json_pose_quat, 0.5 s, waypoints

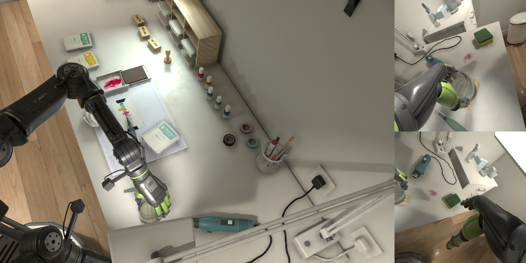R 419 79 186, 0 0 -100, 100 0 0, 96, tips 15 -12 123, 21 106 124, 4 106 125, -13 107 122, -28 104 102. L 434 302 56, -4 -18 -98, -97 25 0, 62, tips 15 -13 125, 21 -91 126, 4 -90 125, -12 -85 121, -28 -86 109. Camera 607 -7 1112, -10 51 -85, 94 32 9
{"right": {"position": [0.419, 0.079, 0.186], "rotation": [0.000, 0.707, 0.707, -0.001], "gripper": 0.096, "thumb": [0.015, -0.012, 0.123], "index": [0.021, 0.106, 0.124], "middle": [0.004, 0.106, 0.125], "ring": [-0.013, 0.107, 0.122], "little": [-0.028, 0.104, 0.102]}, "left": {"position": [0.434, 0.302, 0.056], "rotation": [0.072, 0.608, -0.788, 0.059], "gripper": 0.062, "thumb": [0.015, -0.013, 0.125], "index": [0.021, -0.091, 0.126], "middle": [0.004, -0.090, 0.125], "ring": [-0.012, -0.085, 0.121], "little": [-0.028, -0.086, 0.109]}}

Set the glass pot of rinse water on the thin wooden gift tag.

{"left": {"position": [0.433, 0.301, 0.051], "gripper": 0.047, "thumb": [0.017, -0.045, 0.118], "index": [0.020, -0.074, 0.126], "middle": [0.005, -0.075, 0.123]}}
